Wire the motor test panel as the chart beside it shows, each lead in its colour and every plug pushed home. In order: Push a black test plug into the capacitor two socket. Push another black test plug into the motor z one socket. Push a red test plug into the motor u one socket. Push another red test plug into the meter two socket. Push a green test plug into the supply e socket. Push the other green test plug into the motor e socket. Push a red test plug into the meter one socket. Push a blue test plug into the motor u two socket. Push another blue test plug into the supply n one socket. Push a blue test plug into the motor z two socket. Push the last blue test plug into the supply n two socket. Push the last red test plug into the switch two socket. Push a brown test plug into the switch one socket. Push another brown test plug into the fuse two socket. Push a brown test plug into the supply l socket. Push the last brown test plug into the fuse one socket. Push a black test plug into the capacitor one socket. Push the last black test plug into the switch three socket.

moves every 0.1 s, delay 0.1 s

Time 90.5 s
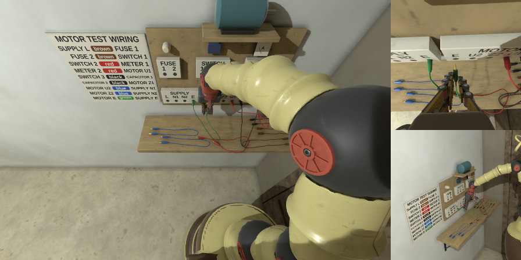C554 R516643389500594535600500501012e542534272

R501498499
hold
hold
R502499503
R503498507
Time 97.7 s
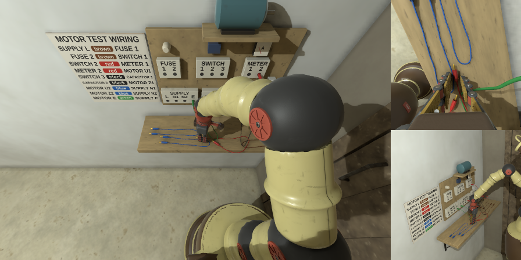C553 R513680371504599513528486595025e536541288

hold
hold
hold
hold
hold
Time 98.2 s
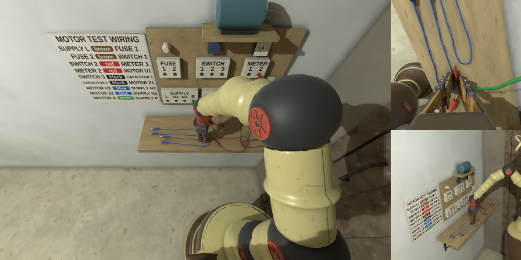C553 R513680371504599513528487595015e536541288

hold
hold
hold
hold
hold
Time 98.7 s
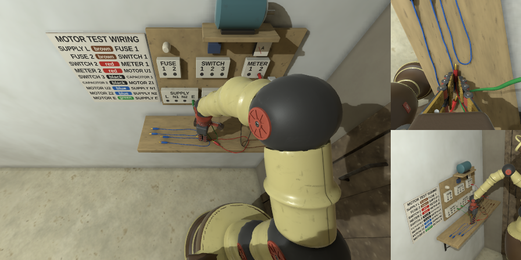C553 R513680371504599513528486595012e536541288

hold
R501495498
R501490496
R501482493
R501477491
